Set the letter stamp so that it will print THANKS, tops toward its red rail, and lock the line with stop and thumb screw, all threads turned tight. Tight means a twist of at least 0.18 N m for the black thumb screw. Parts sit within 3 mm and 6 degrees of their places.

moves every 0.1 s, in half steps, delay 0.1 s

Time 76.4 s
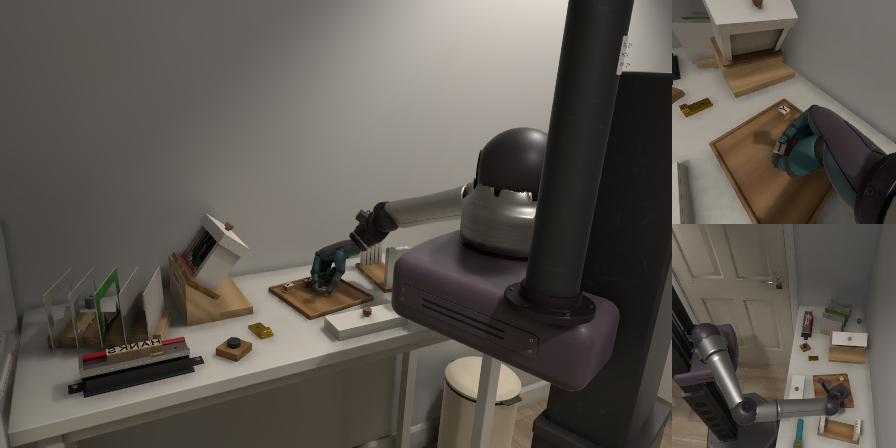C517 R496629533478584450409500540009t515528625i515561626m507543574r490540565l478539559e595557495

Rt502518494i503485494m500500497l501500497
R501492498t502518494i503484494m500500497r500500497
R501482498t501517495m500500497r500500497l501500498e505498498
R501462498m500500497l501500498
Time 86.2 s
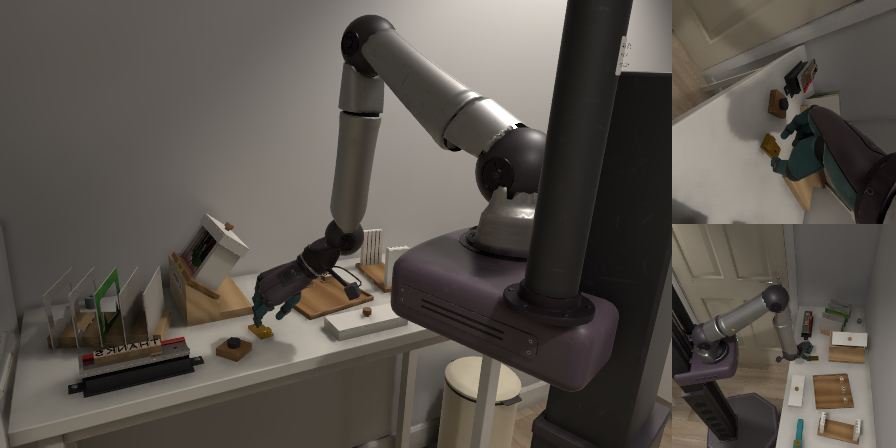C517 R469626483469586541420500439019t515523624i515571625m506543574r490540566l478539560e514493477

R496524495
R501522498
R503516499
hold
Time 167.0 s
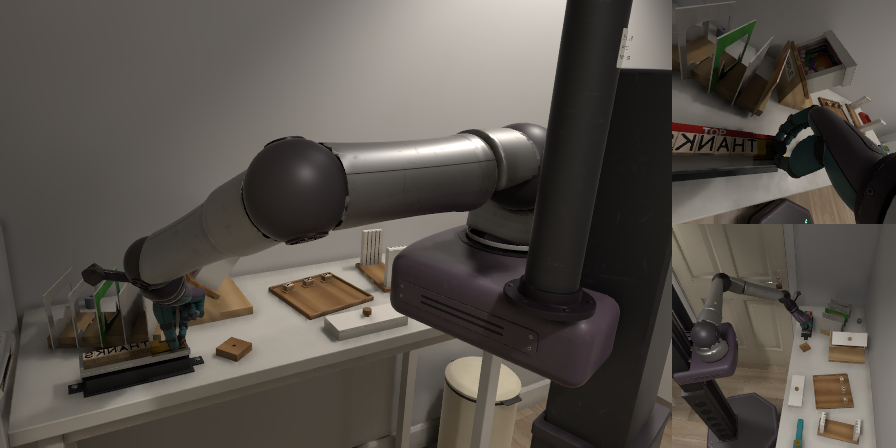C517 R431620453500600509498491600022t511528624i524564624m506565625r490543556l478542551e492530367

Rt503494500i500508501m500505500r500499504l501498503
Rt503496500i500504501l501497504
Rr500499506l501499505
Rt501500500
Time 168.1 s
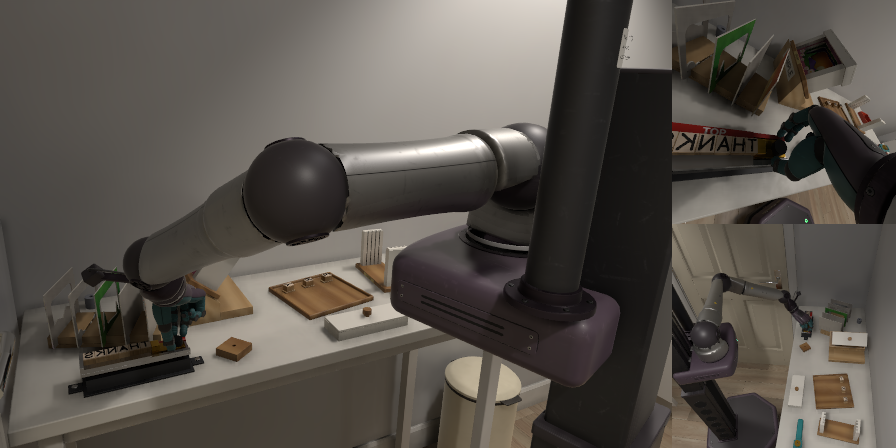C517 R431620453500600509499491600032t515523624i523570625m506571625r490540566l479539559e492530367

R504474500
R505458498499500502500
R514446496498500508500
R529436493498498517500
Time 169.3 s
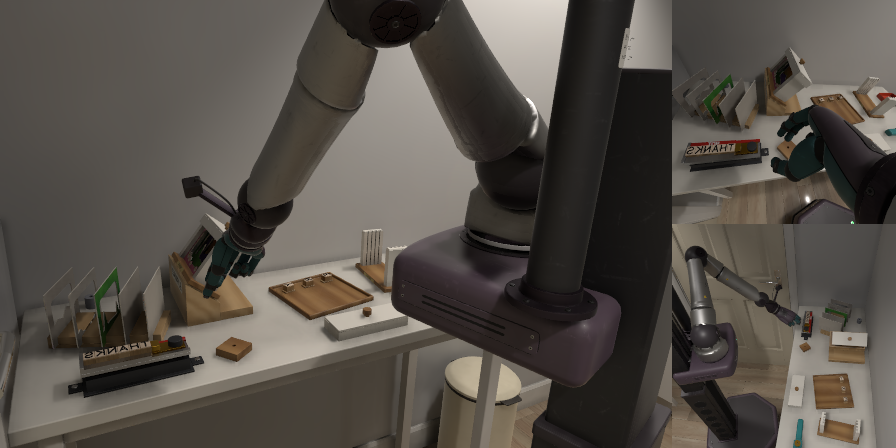C517 R452589446452588500498499600034t515522624i523571625m506571626r490540566l479539559e512480368

hold
hold
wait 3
R504500502
R504502502
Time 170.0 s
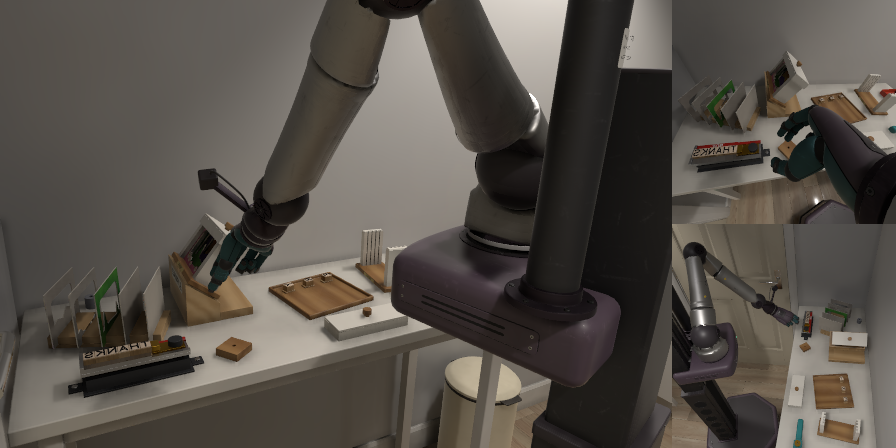C517 R453587446450586499498500600034t515522624i523571625m506571626r490540566l479539559e512478369

hold
R502500501
hold
R502498501
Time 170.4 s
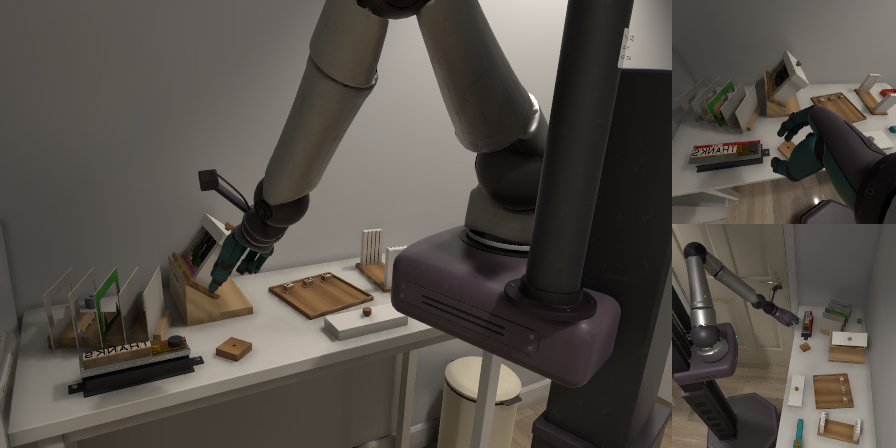C517 R453588446450587499498500600034t515522624i523571625m506571626r490540566l479539559e512478369

hold
hold
hold
hold
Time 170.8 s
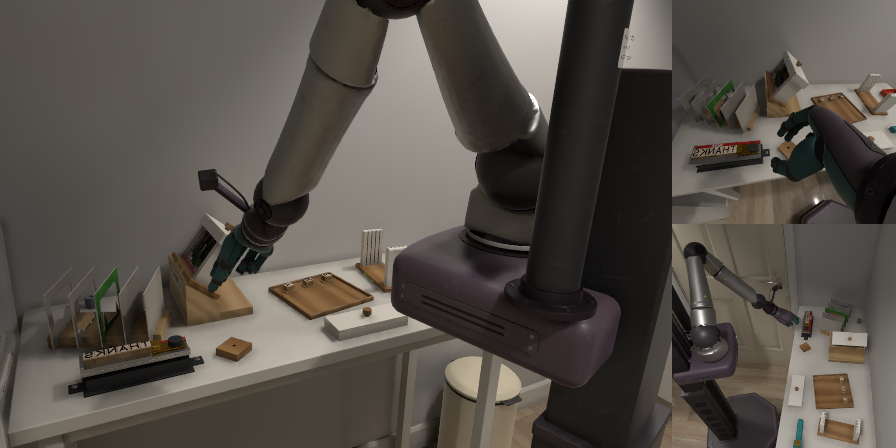C517 R453588446450587499498500600034t515522624i523571625m506571626r490540566l479539559e512478369

hold
hold
hold
hold
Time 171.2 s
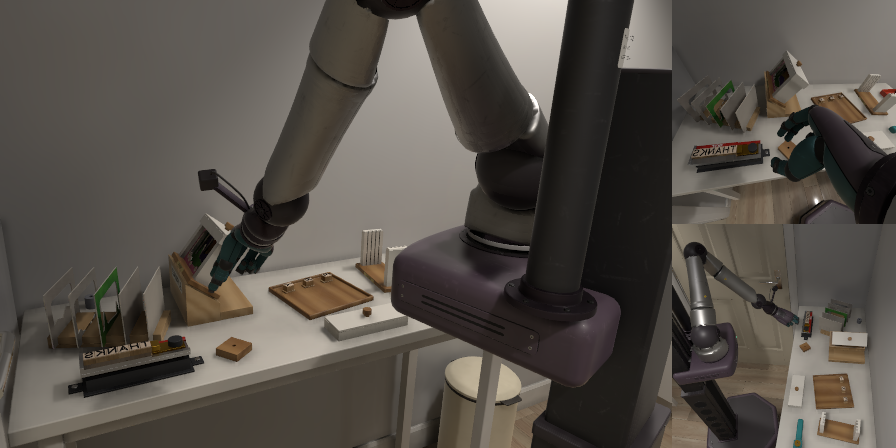C517 R453588446450587499498500600034t515522624i523571625m506571626r490540566l479539559e512478369

done
